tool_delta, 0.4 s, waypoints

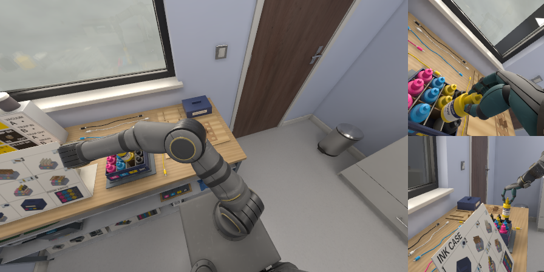R -369 490 328, -1 99 15, -7 -15 99, 15, tips 12 25 104, 20 52 105, 5 53 105. Base. Camera 711, 0 78 63, 100 0 0

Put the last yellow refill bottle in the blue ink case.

R504490558505502500485t501513496i499493498m500495498 B500500500
